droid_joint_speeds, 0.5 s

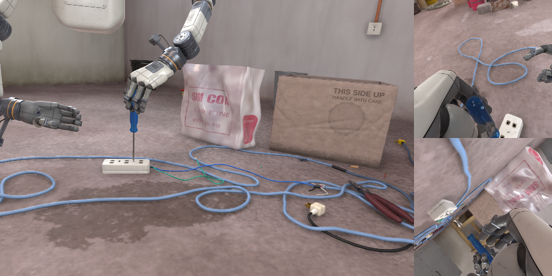R joints 26 20 -79 31 -4 66 -73, 391 -26 122, 74 67 3, -64 72 -28, 50, tips 15 14 124, 21 79 125, 4 79 125, -12 80 122, -27 82 109. L joints 66 50 -111 74 -25 29 110, 430 158 190, -20 -29 -93, -68 73 -8, 11, tips 14 -33 124, 20 -58 126, 2 -60 124, -13 -52 122, -28 -55 109. Torso joints 15. Camera 1246 157 329, -93 25 -26, 24 97 7

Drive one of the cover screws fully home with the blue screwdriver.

[0.00, 0.00, 0.00, 0.00, 0.00, 0.00, 0.00, 0.48, 0.000, 0.000, 0.000, 0.000, 0.000, 0.000, 0.000, 0.000, 0.000, 0.000, 0.000, 0.000, 0.000, 0.000, 0.000, 0.04, -0.29, 0.05, -0.53, -0.10, 0.74, -0.33, 0.99, 0.001, 0.000, -0.002, 0.000, 0.000, 0.000, -0.001, -0.002, 0.002, 0.000, 0.000, 0.000, 0.000, 0.000, 0.000, 0.000]
